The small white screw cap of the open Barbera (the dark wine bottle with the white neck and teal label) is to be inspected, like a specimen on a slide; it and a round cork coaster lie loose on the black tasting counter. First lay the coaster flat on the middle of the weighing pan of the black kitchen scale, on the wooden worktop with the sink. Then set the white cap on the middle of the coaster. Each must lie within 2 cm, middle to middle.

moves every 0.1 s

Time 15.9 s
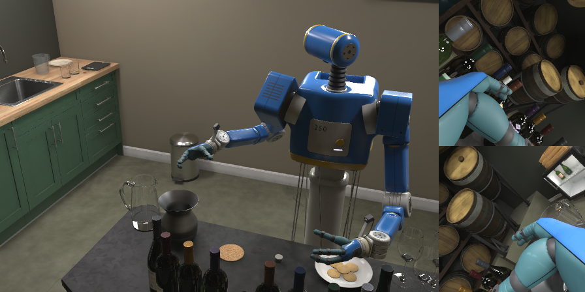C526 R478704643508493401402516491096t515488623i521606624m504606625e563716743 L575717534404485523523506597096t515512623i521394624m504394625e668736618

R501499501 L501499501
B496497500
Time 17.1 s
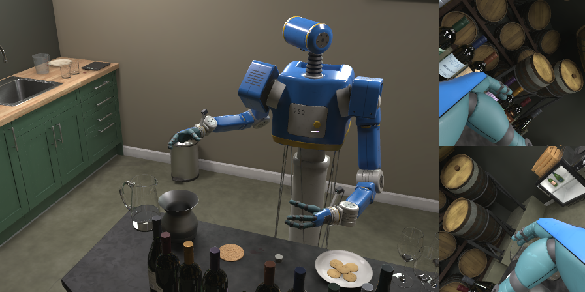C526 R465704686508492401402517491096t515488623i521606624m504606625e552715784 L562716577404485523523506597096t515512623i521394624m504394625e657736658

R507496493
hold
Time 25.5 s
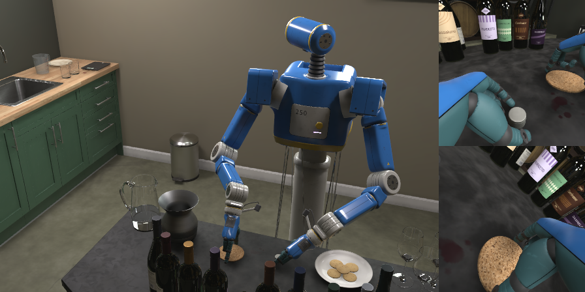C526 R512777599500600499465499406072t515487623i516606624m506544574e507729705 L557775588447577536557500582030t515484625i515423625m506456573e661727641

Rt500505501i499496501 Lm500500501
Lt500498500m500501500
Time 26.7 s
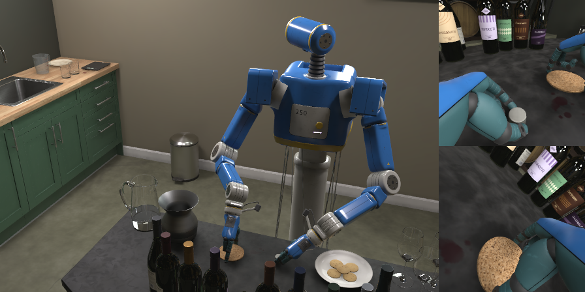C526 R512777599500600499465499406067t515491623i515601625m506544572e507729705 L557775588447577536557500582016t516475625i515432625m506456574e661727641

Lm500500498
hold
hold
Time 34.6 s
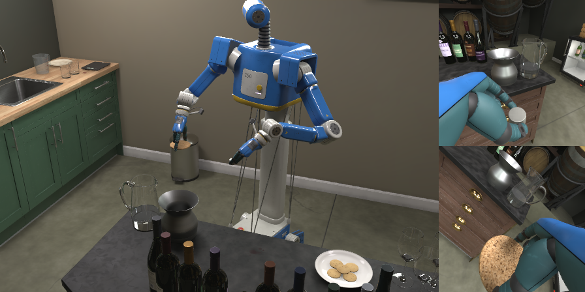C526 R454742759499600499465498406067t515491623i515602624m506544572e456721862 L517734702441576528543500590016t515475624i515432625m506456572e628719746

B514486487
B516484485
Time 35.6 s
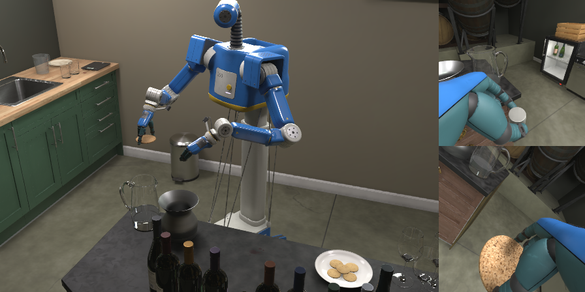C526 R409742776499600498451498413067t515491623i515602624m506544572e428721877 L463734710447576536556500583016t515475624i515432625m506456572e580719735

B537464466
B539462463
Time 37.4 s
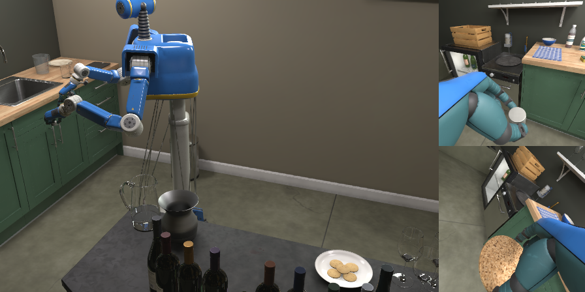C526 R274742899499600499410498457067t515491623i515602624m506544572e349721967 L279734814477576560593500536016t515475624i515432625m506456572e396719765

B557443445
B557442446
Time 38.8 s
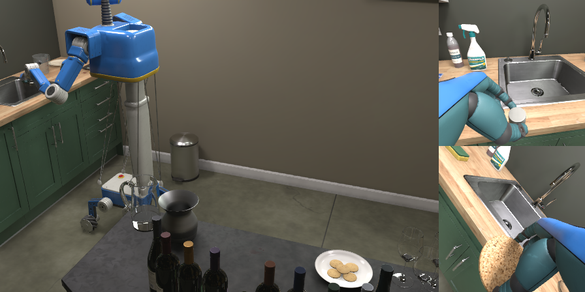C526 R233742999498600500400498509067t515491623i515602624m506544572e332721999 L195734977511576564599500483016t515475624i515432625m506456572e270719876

B550451453
B549453454
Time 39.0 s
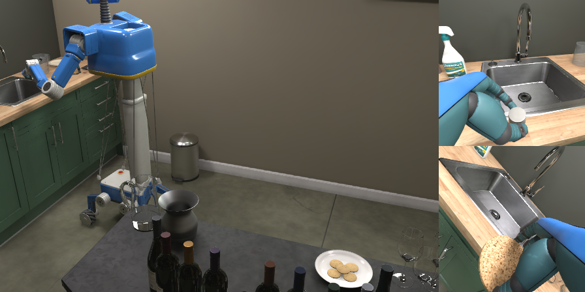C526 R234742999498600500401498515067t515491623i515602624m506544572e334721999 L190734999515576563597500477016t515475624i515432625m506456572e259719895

B547454456
B544456458
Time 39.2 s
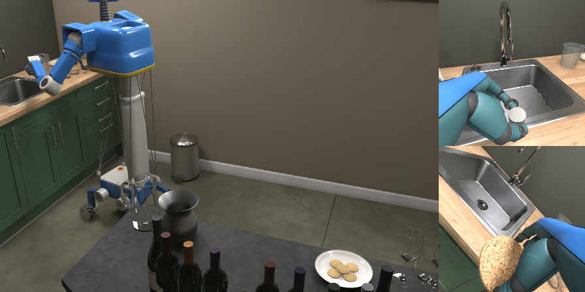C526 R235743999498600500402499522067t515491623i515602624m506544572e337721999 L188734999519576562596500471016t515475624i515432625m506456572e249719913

B543457459
B541460461
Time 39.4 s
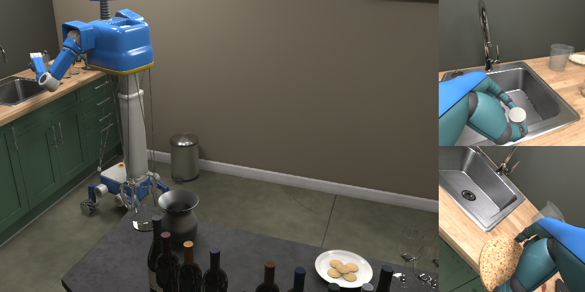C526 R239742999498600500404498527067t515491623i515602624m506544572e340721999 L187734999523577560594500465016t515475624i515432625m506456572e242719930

B540461462
B538464465
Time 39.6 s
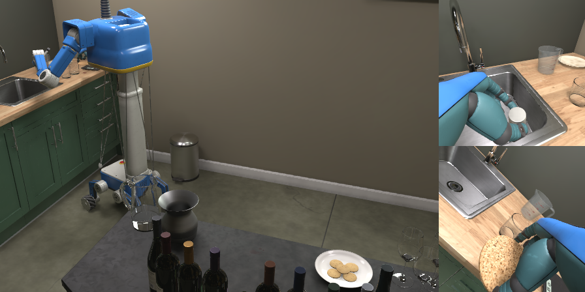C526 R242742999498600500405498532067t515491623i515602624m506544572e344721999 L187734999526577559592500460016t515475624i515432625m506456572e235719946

B536465467
B535467468
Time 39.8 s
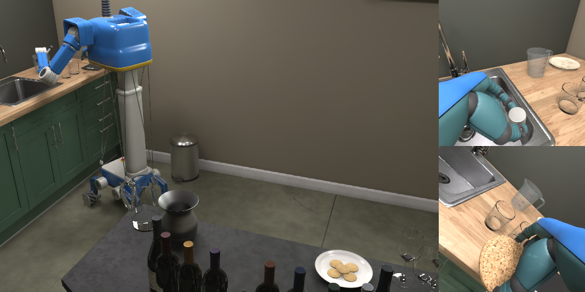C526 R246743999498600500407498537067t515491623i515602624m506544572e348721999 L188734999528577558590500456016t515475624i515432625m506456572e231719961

B532470470
B530472472
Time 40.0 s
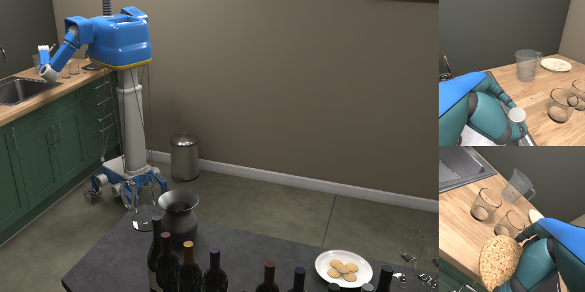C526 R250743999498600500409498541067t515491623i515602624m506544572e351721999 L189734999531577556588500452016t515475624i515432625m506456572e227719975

B527474475
B525476477
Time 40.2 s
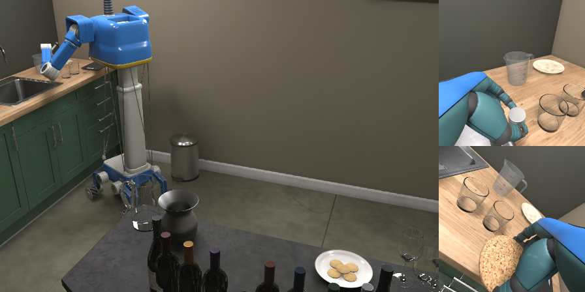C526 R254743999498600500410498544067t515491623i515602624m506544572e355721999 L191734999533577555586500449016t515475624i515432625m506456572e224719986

B522479479
B520481481
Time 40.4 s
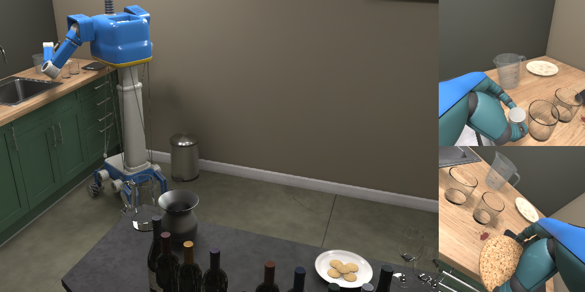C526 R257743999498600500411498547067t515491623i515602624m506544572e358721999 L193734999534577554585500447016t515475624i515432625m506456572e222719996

B518483484
B516485486
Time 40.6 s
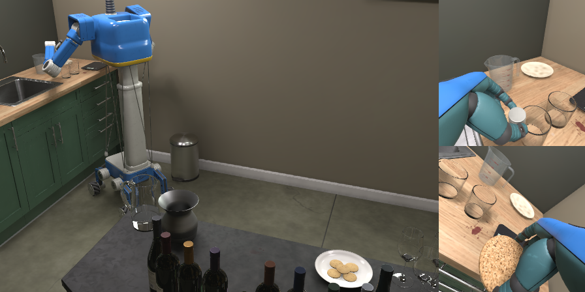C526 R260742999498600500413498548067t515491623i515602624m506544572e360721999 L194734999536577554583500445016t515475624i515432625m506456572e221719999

B513488488
B510491490
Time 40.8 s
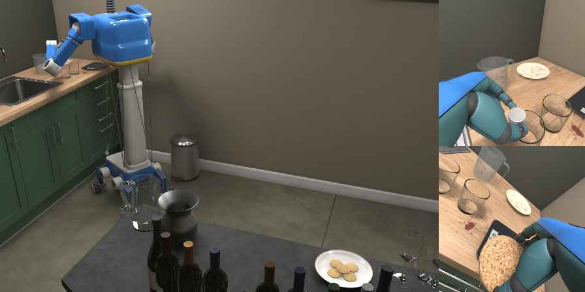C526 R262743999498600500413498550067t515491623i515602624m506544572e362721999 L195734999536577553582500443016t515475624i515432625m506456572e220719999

B507494493
B505496496
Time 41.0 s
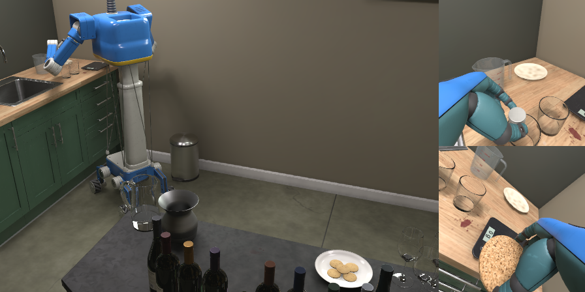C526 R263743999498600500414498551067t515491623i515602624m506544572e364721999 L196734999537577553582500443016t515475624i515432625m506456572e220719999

hold
hold
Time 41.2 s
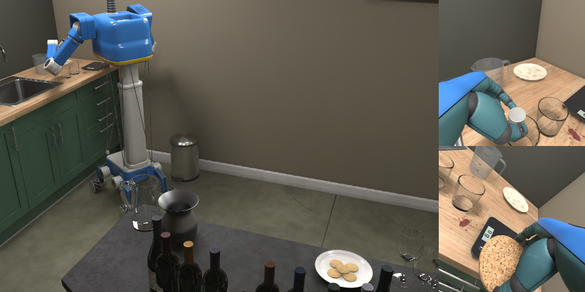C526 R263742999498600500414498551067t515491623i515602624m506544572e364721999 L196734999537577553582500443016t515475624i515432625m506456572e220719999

hold
hold
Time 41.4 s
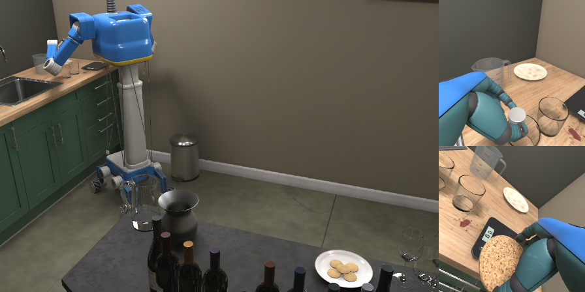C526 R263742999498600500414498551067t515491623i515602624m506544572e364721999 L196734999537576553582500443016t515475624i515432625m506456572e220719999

hold
hold
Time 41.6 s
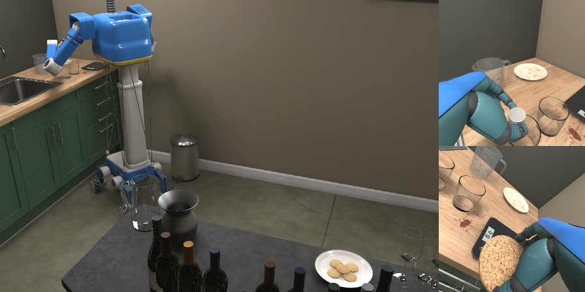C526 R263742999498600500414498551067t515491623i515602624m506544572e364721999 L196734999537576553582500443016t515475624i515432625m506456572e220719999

R491499514500502500500
R480499528500505500500
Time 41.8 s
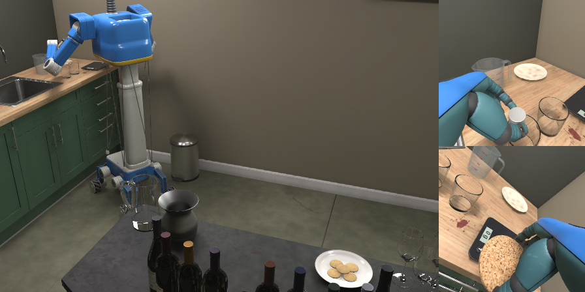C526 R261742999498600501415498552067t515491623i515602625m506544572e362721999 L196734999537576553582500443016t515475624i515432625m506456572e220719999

R471499539500507500500
R469502542500509499500
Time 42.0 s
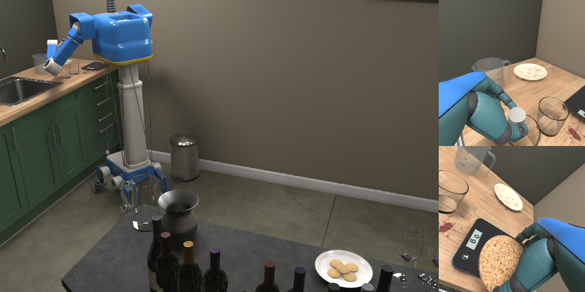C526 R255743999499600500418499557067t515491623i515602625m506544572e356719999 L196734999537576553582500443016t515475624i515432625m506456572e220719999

R468509542500510499500
R471518538500510500500
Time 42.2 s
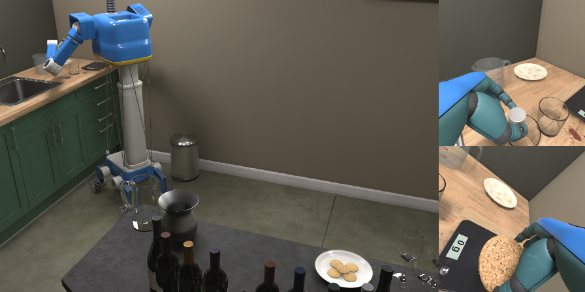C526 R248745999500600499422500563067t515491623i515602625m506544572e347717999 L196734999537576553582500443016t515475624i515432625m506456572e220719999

R478530531501508500500
R484538523501505500500
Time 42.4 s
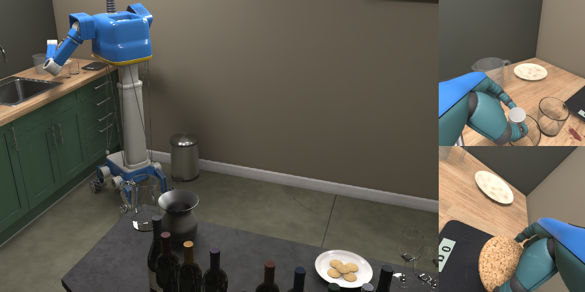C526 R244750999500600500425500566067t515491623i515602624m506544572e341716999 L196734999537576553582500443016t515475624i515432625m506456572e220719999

R492539513
R496535506501501501500
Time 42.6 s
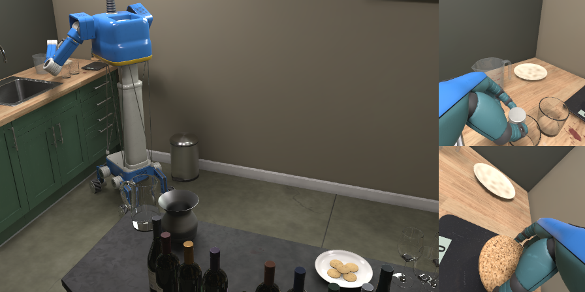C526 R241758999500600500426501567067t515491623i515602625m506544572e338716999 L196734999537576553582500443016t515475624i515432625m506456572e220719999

R500529502
R501521500
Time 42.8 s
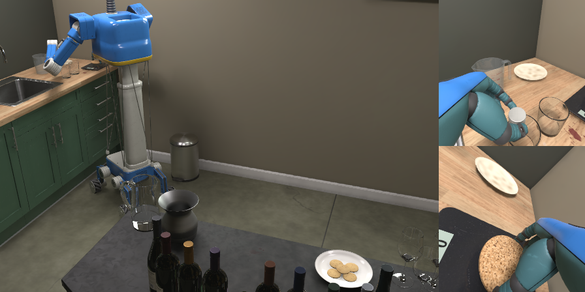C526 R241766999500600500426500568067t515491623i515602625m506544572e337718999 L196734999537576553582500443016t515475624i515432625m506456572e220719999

R502515499
R502510499
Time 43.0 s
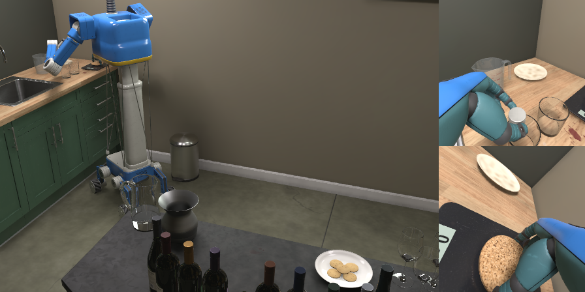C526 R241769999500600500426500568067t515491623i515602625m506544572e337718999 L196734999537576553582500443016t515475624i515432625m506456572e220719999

R502505499
hold
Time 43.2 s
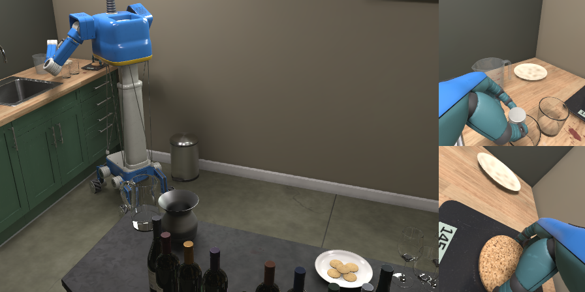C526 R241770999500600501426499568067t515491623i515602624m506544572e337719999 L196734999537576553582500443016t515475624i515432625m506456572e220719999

hold
R501500500t500502501i501498501
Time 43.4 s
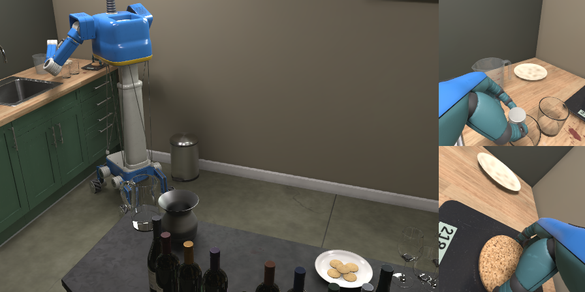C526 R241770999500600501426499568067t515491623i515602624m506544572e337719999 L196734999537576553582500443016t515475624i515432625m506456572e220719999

Rt500499500i500499500
Rt500498500i500502500
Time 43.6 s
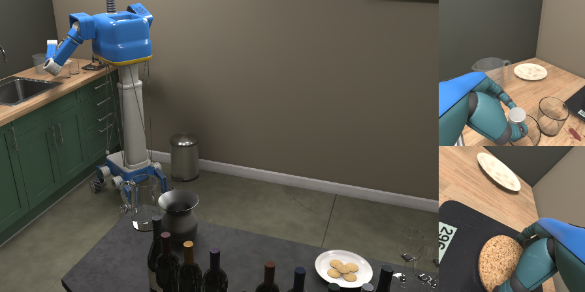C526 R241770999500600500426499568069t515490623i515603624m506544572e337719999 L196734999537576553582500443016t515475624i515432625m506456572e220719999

Rt500496499i500504499
Rt500495498i500506498m500500501
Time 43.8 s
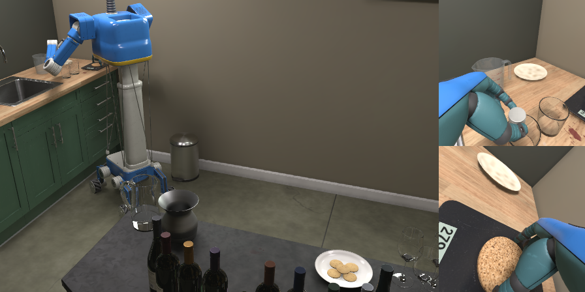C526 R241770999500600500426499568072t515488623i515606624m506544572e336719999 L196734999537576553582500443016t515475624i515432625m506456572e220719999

Rt500497499i500503499
Rm500500502
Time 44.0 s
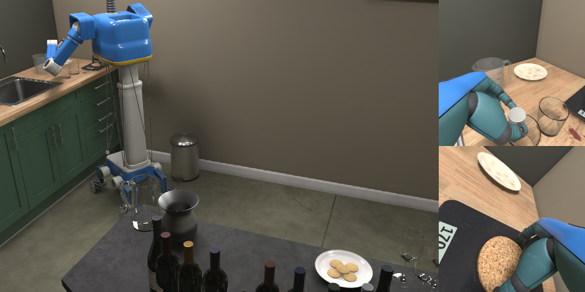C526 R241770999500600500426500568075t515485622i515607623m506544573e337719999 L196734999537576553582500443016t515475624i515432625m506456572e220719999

Rt501501500i501500500
R502493499t501502501i501499501 L506499508
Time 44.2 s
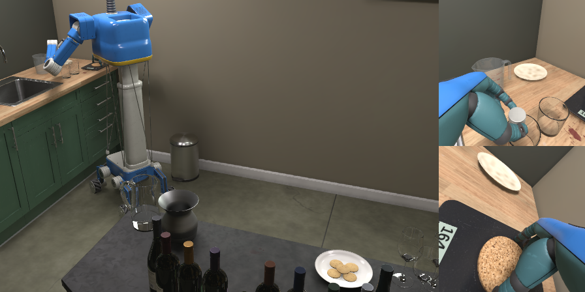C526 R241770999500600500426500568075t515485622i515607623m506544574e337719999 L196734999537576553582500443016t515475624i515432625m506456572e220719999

R502481499 L513501522500501500500
R505468498499501502500t500502501 L520503536500502500500
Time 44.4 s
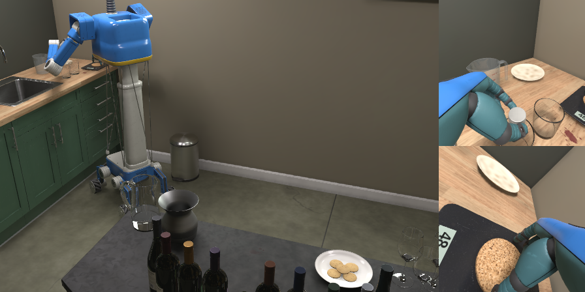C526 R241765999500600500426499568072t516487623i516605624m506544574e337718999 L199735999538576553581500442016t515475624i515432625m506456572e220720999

R510458496497503504500 L524504544500503500500
R521457491495505506500i499501499 L527504548500503501500
